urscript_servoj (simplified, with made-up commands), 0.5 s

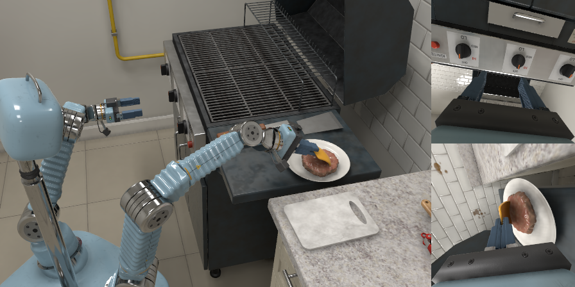R joints 61 -11 45 88 -54 38 -43, 509 -521 978, 65 -64 -41, -29 29 -91, 4. L joints -51 38 -88 115 116 91 -126, 583 195 816, 71 -70 0, 70 71 0, 70. Torso joints 237. Camera -475 -797 1819, 66 40 -64, 52 -85 0
right: servoj([1.0720, -0.1886, 0.7913, 1.5363, -0.9365, 0.6647, -0.7491])
right: rq_move(244)
left: servoj([-0.8881, 0.6690, -1.5412, 2.0091, 2.0254, 1.5943, -2.1983])
left: rq_move(66)
set_torso([0.237])

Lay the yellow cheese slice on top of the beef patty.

right: servoj([1.0743, -0.1703, 0.7978, 1.5225, -0.9478, 0.6632, -0.7517])
right: rq_move(237)
